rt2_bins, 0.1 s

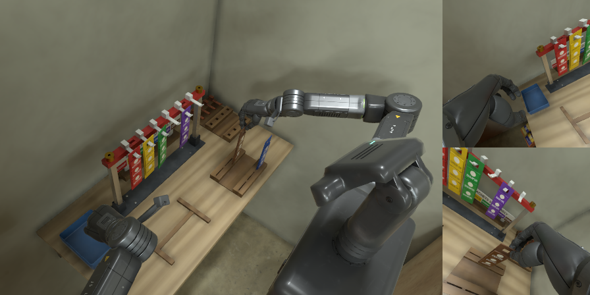R 428 -433 269, 15 0 -99, 99 0 15, 0, tips 15 40 124, 24 52 126, 6 54 125, -10 40 60, -21 39 54. L 459 146 323, 14 -17 -98, -99 -1 -14, 31, tips 15 -23 125, 24 -70 125, 6 -70 125, -10 -40 66, -22 -39 59. Base. Camera 70 386 1127, 32 -59 -74, -81 -58 11

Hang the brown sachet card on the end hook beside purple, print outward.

0 145 133 136 129 126 128 255 128 128 128 128 128 128 128 128 128 128 128 128 128 128 128 128 128 128 128 128 128 173 128 128 128 128 128 128 128 128 128 128 128 128 128 128 128 128 128 128
